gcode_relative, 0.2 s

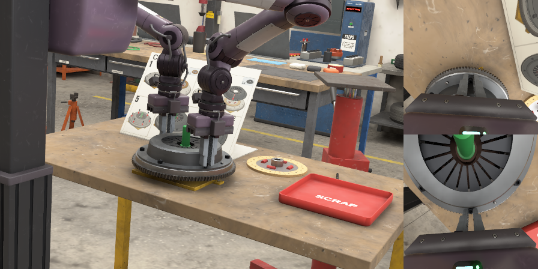R 352 -202 874, 0 0 -100, 89 -46 0, 10. L 471 11 873, 0 0 -100, 88 -47 0, 12. Base. Camera -870 -909 1296, 83 50 -24, 53 -84 9

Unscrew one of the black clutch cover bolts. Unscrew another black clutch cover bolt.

T1 G91 G1 X2.2 Y-0.5 Z0.1 A-0.1 B0.0 C22.7 S0.2
T2 G91 G1 X-1.8 Y0.9 Z0.2 A-0.1 B0.1 C22.7 S0.0
